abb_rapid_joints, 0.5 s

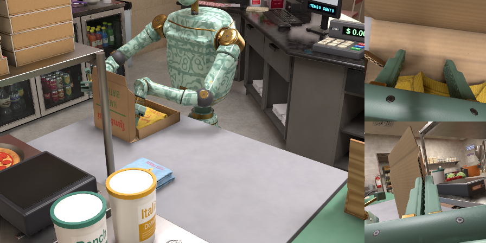R joints 52 38 -61 71 7 55 23, 617 -147 1057, 49 76 42, 83 -56 4, 2. L joints 52 10 -60 87 46 -104 85, 573 43 879, 56 4 -83, -5 -100 -8, 60. Torso joints 342. Base. Camera 1730 1556 1810, -64 -64 -43, -70 71 -1
T_ROB_R: MoveAbsJ [52.0,38.0,-61.5,71.3,6.8,54.9,23.2], vmax, fine, tool0;
T_ROB_R: g_MoveTo 2.2;
T_ROB_L: MoveAbsJ [51.8,9.9,-59.5,86.6,46.0,-103.7,84.8], vmax, fine, tool0;
T_ROB_L: g_MoveTo 59.9;
Set_torso [341.7];
Set_base [0.0,0.0,0.0];

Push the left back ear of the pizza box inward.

T_ROB_R: MoveAbsJ [52.0,37.7,-61.4,70.9,6.6,55.4,22.8], vmax, fine, tool0;
T_ROB_R: g_MoveTo 1.9;
T_ROB_L: MoveAbsJ [53.0,8.6,-61.9,84.2,46.2,-106.7,86.2], vmax, fine, tool0;
T_ROB_L: g_MoveTo 60.0;
